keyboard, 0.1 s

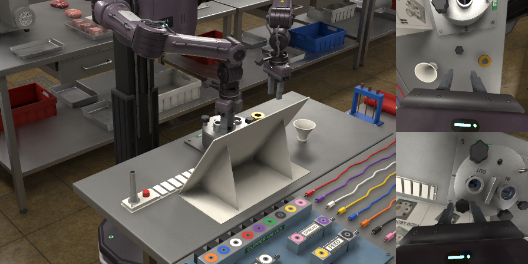R 112 903 1654, 0 100 0, 48 0 88, 41. L 295 861 1851, 0 100 -1, -47 1 88, 41. Base. Camera 1013, 1 49 87, 100 -1 0

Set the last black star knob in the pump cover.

R> a2 r10 s2 x6 L> a1 f3 s1 q6 z9
